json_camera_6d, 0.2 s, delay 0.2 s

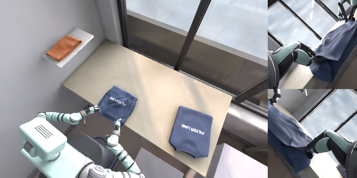R -118 266 1115, 17 -15 97, 18 -97 -18, 0, tips 12 32 106, 19 42 106, 3 43 106. L -310 177 1167, 51 2 86, -60 72 34, 0, tips 13 -37 102, 18 -48 105, 3 -45 103. Base. Camera 1151, -3 -46 -89
{"right": {"position": [-0.118, 0.266, 1.115], "rotation": [-0.970, -0.202, 0.137, 0.176, -0.968, -0.179], "gripper": 0.000, "thumb": [0.012, 0.032, 0.106], "index": [0.019, 0.042, 0.106], "middle": [0.003, 0.043, 0.106]}, "left": {"position": [-0.310, 0.177, 1.167], "rotation": [0.614, 0.691, -0.382, -0.600, 0.723, 0.344], "gripper": 0.000, "thumb": [0.013, -0.037, 0.102], "index": [0.018, -0.048, 0.105], "middle": [0.003, -0.045, 0.103]}, "base": [0.000, 0.000, 0.000]}

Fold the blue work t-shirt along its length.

{"right": {"position": [-0.119, 0.264, 1.110], "rotation": [-0.972, -0.194, 0.133, 0.162, -0.962, -0.220], "gripper": 0.000, "thumb": [0.015, 0.055, 0.097], "index": [0.016, 0.029, 0.100], "middle": [0.003, 0.036, 0.103]}, "left": {"position": [-0.311, 0.175, 1.163], "rotation": [0.607, 0.694, -0.388, -0.576, 0.720, 0.387], "gripper": 0.000, "thumb": [0.014, -0.045, 0.099], "index": [0.017, -0.039, 0.101], "middle": [0.003, -0.044, 0.103]}, "base": [0.000, 0.000, 0.000]}
